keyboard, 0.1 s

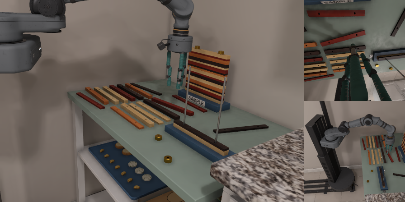R 119 309 1097, 0 100 -1, 95 0 -30, 44. Base. Camera 442, 2 34 94, 100 -5 0

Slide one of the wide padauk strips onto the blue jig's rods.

> a2 f18 w13 q1
